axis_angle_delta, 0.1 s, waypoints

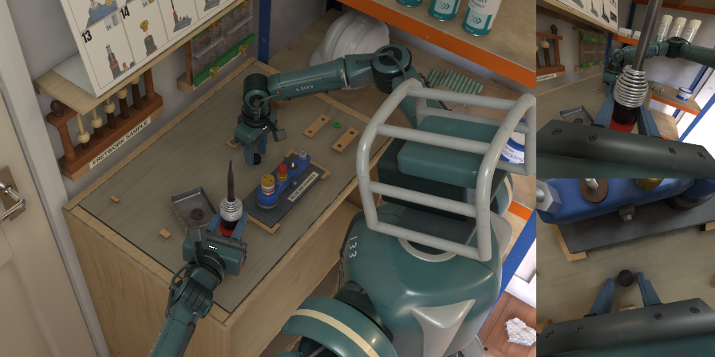R 545 -243 913, -1 0 -100, -1 100 0, 39. L 386 44 1088, 32 -94 -9, -95 -32 0, 35. Base. Camera -99 639 2101, 37 -54 -76, -80 -60 4

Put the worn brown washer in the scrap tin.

right position: -0.2 -0.1 0.8; rotation: 0.39 -0.72 0.58 0.4
left position: 0.0 0.0 0.2; rotation: -0.38 -0.80 0.46 0.3; gripper: 2.6
base: 0.0 0.0 0.0
